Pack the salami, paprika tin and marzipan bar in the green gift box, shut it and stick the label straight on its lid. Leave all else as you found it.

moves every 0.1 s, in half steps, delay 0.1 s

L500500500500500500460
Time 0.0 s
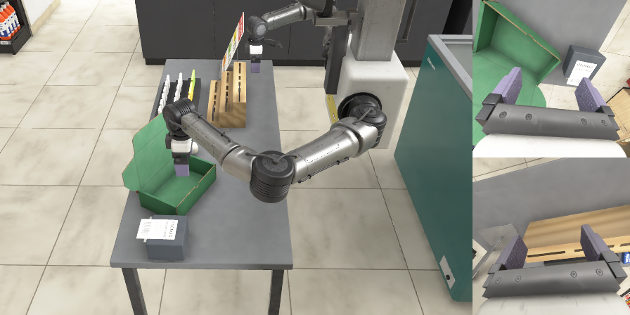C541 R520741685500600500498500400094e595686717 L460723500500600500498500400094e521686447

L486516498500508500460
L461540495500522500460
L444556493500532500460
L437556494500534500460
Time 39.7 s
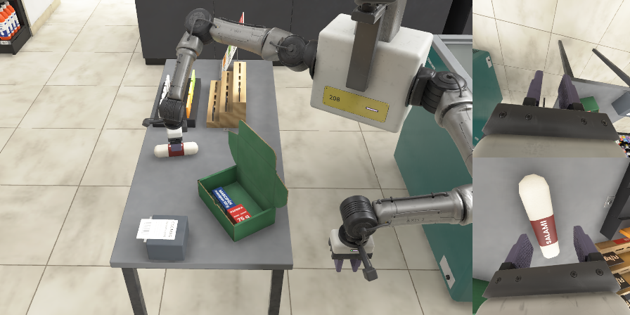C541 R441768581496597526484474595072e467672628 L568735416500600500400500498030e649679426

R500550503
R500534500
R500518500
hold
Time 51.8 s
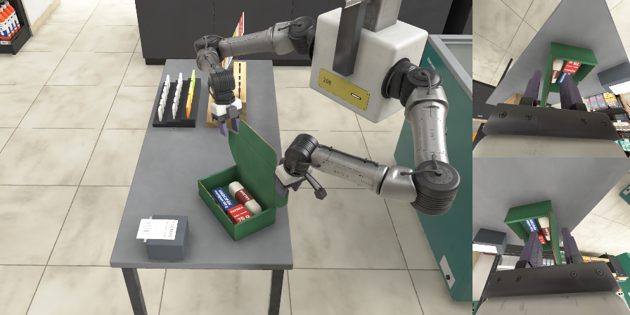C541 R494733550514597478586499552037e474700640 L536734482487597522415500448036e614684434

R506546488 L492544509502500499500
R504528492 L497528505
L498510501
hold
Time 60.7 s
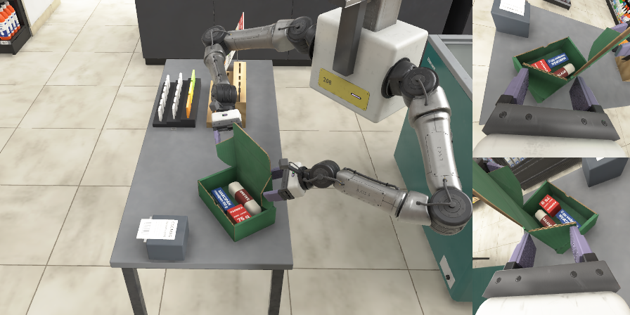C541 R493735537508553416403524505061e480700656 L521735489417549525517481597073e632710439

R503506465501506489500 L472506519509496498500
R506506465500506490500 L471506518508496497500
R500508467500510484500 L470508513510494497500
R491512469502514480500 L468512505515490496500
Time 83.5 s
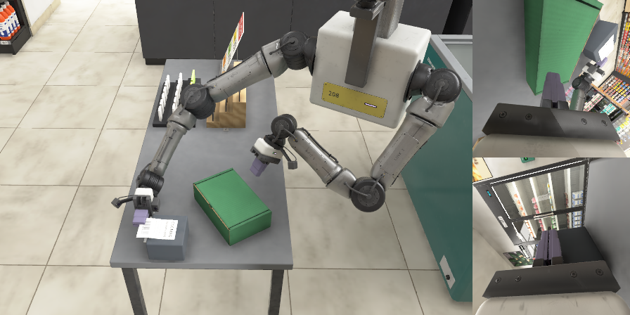C541 R425757471496500400500600500000e465712574 L514744513450582471430443458000e599740486

R508458501
R517450505498496504500
R529440511497490510500
R552438521497482515500e480460546
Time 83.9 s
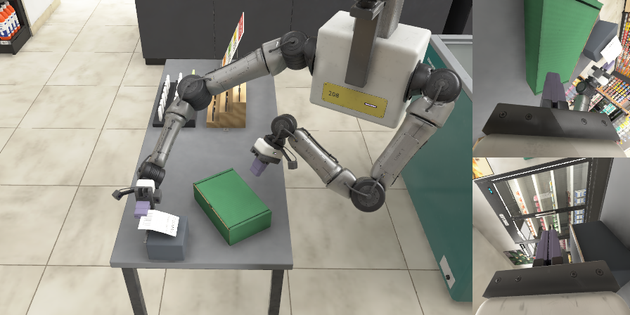C541 R429746472499499400497600499000e462707581 L514744513450582471430443458000e599740486

R573440529494476522500e483454556
R588452538494474522500
R592462543493476521500
R595470547495478519500
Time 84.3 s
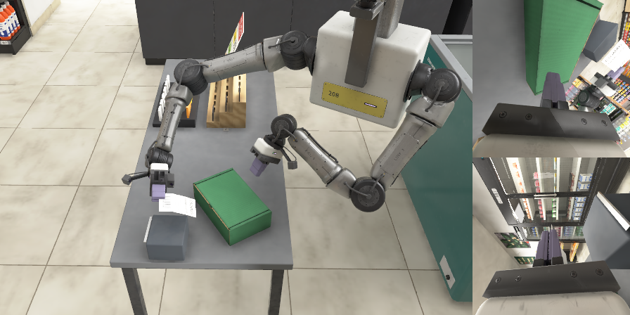C541 R446735479516496401482598493000e459699594 L514744513450582471430443458000e599740486

R597474549495478519500
R596480552495476519500
R595486553495476519500
R595492553493476521500
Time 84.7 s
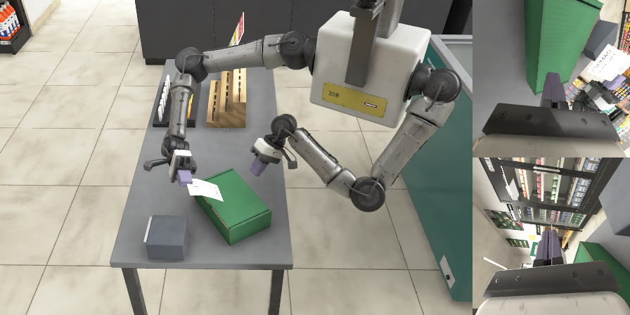C541 R467731490532497405469594486000e460694606 L514744513451582471430443458000e599740486

R591502551494476522500e502482529
R578522538494474522500e500492510
R560536524493476521500e499506493 L500500500
R534528511495484514500
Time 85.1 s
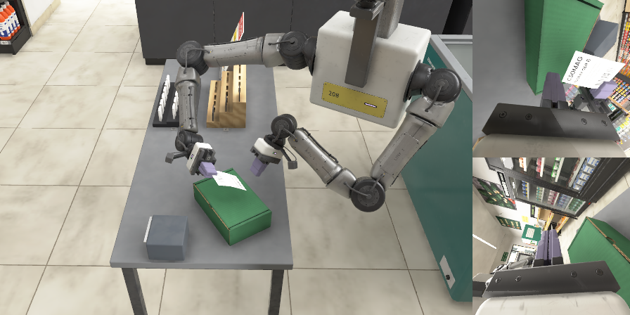C541 R483734498548499412458588476000e460693609 L514744513450582471430443458000e599740486

hold
hold
R498502501
R500504500 L499502498
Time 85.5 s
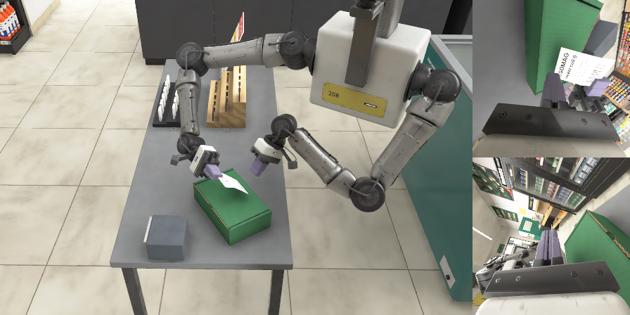C541 R484736499551500414457586474000e460693608 L514744513450582471430443458000e599740486

R502514499 L492512493
R502524499 L484522490
R502530499 L480526488
R503530500 L480526490
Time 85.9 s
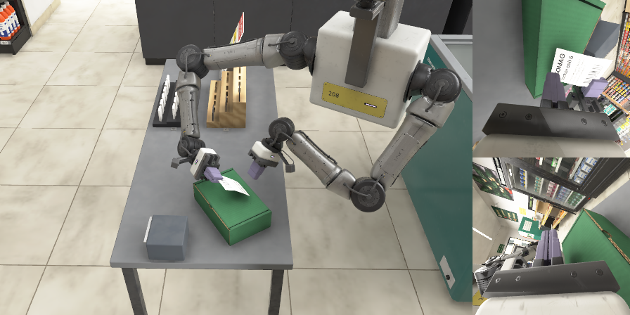C541 R485740499551500414457586474000e460695607 L511748511451582471430443458000e599741486

R501532502 L480528490
R500530500 L480528488
R500518500 L479530486
L479532486
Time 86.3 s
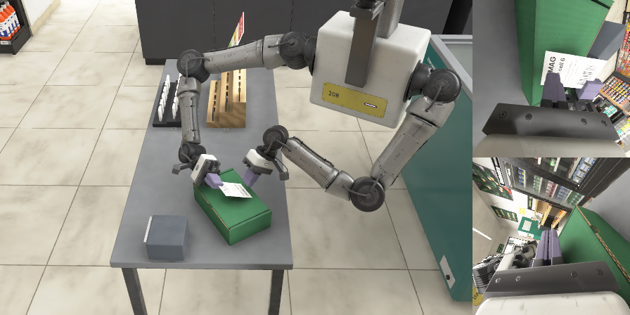C541 R485746499551500414457586474000e461699605 L507754509451582471430443458000e599741486

L484532492
L492526496
L498516497
R499498498500500500516 L502512499499500498500
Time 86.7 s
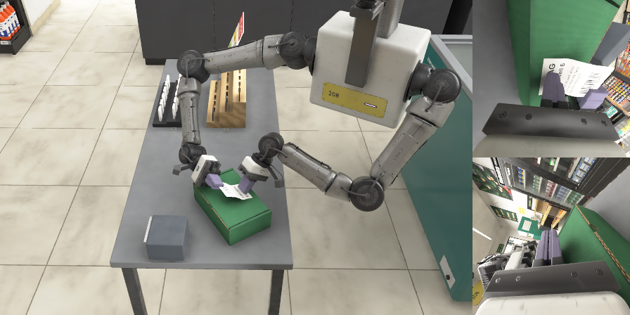C541 R485746499551500414457586474000e461698606 L504758508450582471430442458000e599741487

hold
hold
hold
hold
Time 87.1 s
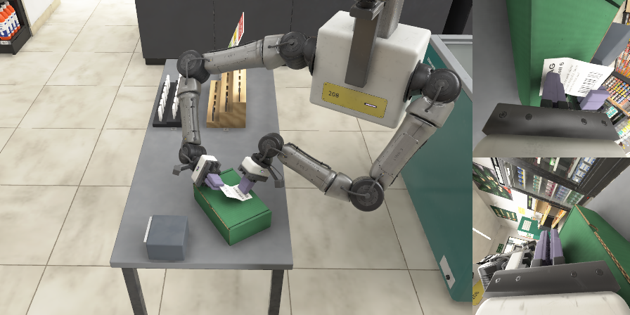C541 R485746499551500414457586474013e461698605 L504759508450582471430442458000e599741487

R500500500
hold
hold
R487490493
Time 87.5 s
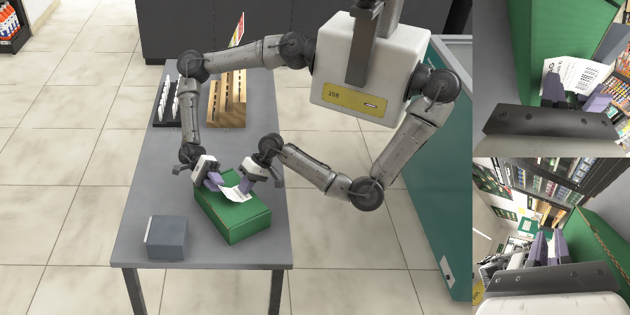C541 R485746499551500414457586474016e461698605 L504759508450582471430442458000e599741487

R470480485
R463472491
R462470507
R458466528
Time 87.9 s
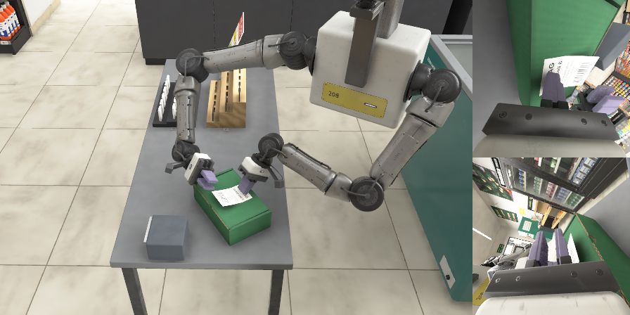C541 R478740497551500414457586474016e460695605 L504759508450582471430442458000e599741487

R458462540500500500540 L500504497
R463460547500500500540 L496494495
R469462547500500500540 L488484491
R472460545500500500540 L471484482
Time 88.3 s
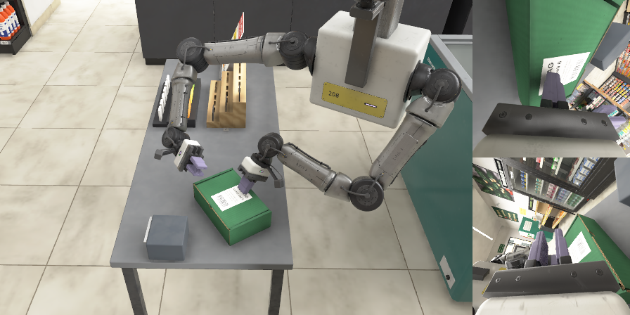C541 R470732507551500414457587475018e461688614 L503757507451582471429443458000e597740487

R472460545500500500540 L462496477
R473462547499500498533 L471512482
R476466544 L487522493
R485480527 L499518498
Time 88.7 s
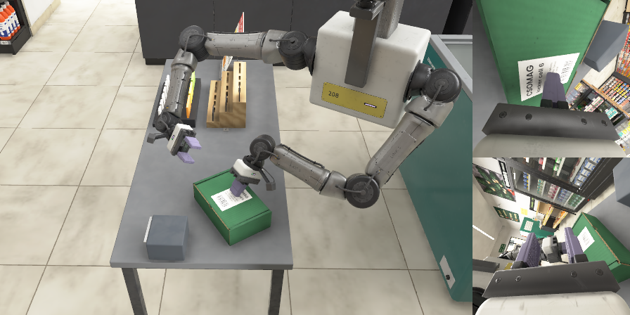C541 R464724517551500414457587475054e463681623 L497759503451582471429443458000e594738487

R495492509 L500504500
L496492498
L489482493
L472484484
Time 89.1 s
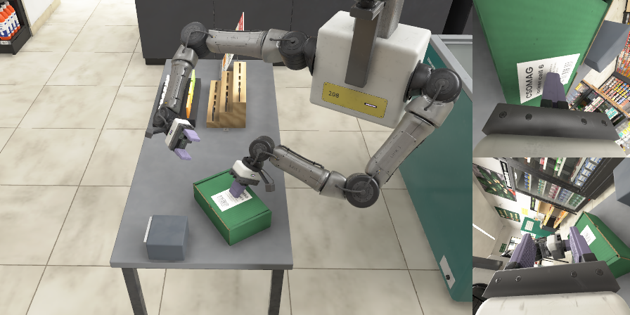C541 R463723518551500414457587474060e463681624 L496757503451582471429443458000e593737487

L462496477
L471512482
L488524491
L499518498
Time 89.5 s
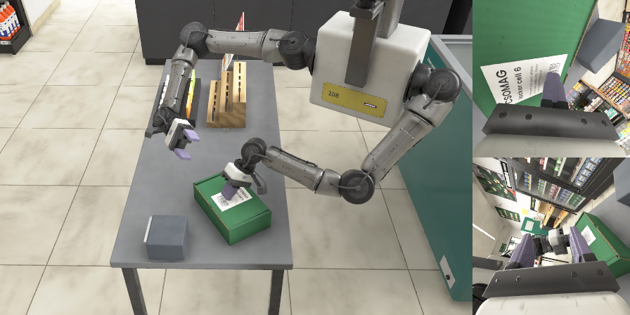C541 R463723518551500414457587474060e463681624 L490759499451582471429443458000e590734488

L500504500
L496492498
L491480495
L475482484
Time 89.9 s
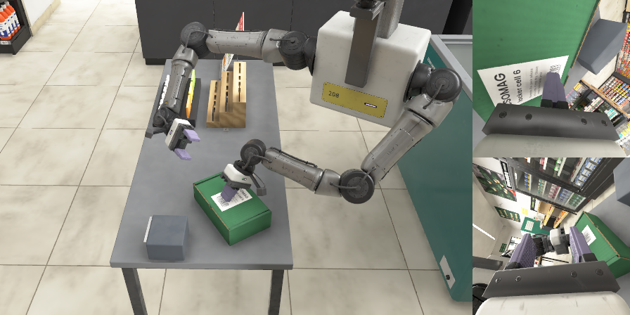C541 R463723518551500414457587474060e463681624 L489757499451582471429443458000e589733488

L464496477
L470514485
L488524494
L499520498
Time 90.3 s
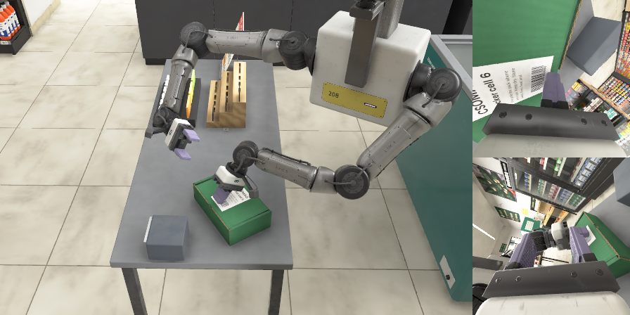C541 R463723518551500414457587474060e463681624 L484759495451582471429443458000e585730489

hold
hold
hold
R500500500500500500534 L504480502
L508454504500500500540
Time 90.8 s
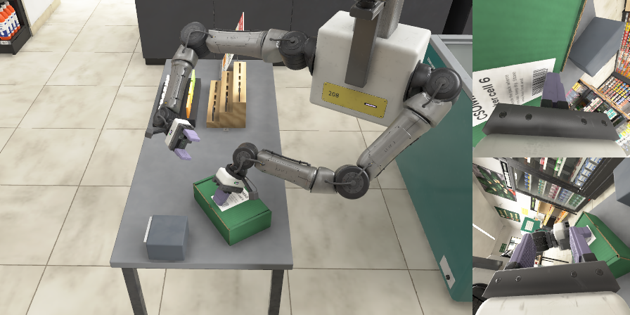C541 R463723518551500414457587474060e463681624 L484759495451582471430443458000e585730489

L511436507500500500540
L517434509500500500540
L524430514500500500540
L529428518500500500540
